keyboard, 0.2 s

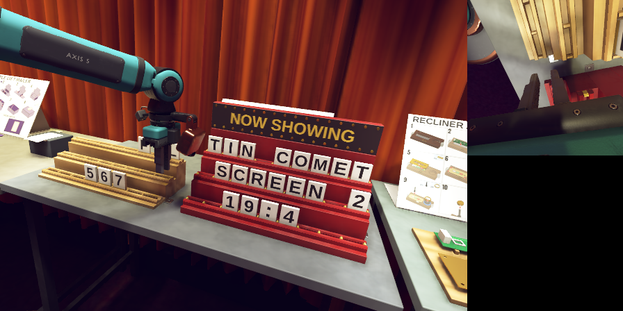R -172 284 685, 1 100 -1, 33 0 95, 20. Camera 400, 3 32 95, 100 -9 0

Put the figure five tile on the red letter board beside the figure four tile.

> a44 w14
